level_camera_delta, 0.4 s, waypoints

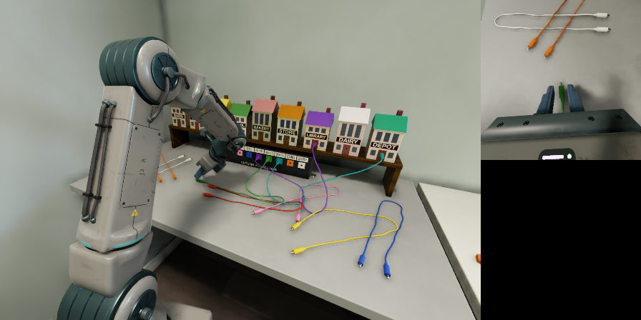R -145 391 701, -56 77 31, 48 0 88, 24. Base. Camera 430, 0 43 90, 100 -1 0

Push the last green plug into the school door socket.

R499523500500499500500 B500500500
